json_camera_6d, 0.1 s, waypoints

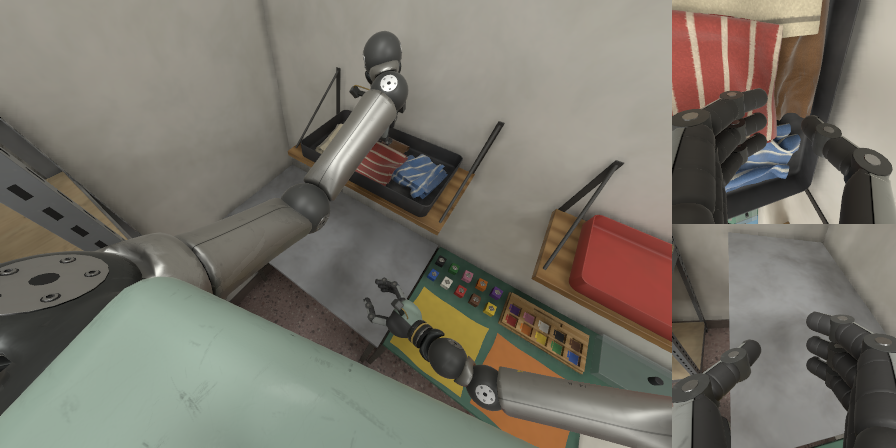R 115 202 698, -52 -35 78, 71 -68 17, 40, tips 0 -30 145, 23 28 147, 0 28 147, -23 28 147. L 146 -271 702, 24 28 93, 55 -83 11, 30, tips 0 25 145, 23 -23 146, 0 -23 147, -23 -23 147. Base. Head 23 54. Camera 913, 0 -58 -82
{"right": {"position": [0.115, 0.202, 0.698], "rotation": [-0.467, -0.643, -0.607, 0.712, -0.681, 0.174], "gripper": 0.040, "thumb": [0.000, -0.030, 0.145], "index": [0.023, 0.028, 0.147], "middle": [0.000, 0.028, 0.147], "ring": [-0.023, 0.028, 0.147]}, "left": {"position": [0.146, -0.271, 0.702], "rotation": [-0.801, -0.488, 0.347, 0.550, -0.828, 0.107], "gripper": 0.030, "thumb": [0.000, 0.025, 0.145], "index": [0.023, -0.023, 0.146], "middle": [0.000, -0.023, 0.147], "ring": [-0.023, -0.023, 0.147]}, "base": [0.000, 0.000, 0.000], "head": [0.397, 0.950]}

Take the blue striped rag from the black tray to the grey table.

{"right": {"position": [0.114, 0.202, 0.698], "rotation": [-0.467, -0.644, -0.606, 0.712, -0.680, 0.174], "gripper": 0.041, "thumb": [0.000, -0.030, 0.144], "index": [0.023, 0.028, 0.146], "middle": [0.000, 0.028, 0.147], "ring": [-0.023, 0.028, 0.146]}, "left": {"position": [0.145, -0.273, 0.696], "rotation": [-0.801, -0.487, 0.348, 0.543, -0.836, 0.080], "gripper": 0.030, "thumb": [0.000, 0.025, 0.145], "index": [0.023, -0.023, 0.146], "middle": [0.000, -0.023, 0.147], "ring": [-0.023, -0.023, 0.147]}, "base": [0.000, 0.000, 0.000], "head": [0.395, 0.948]}
